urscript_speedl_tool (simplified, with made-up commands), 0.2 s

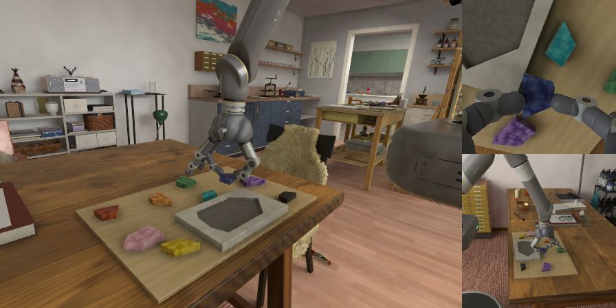R 0 246 663, -4 100 2, -91 -5 40, 28, tips 0 -28 158, 30 104 172, 0 24 160, -30 104 172. Camera 1070, 1 27 96, 100 -4 0

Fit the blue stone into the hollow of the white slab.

speedl(in_tool([0.225, -0.158, -0.007, 0.00, -0.03, 0.55]), a=5)
rq_move(233)
set_thumb([0.000, 0.000, 0.000])
set_index([0.000, 0.000, 0.000])
set_middle([0.000, 0.000, 0.000])
set_ring([0.000, 0.000, 0.000])
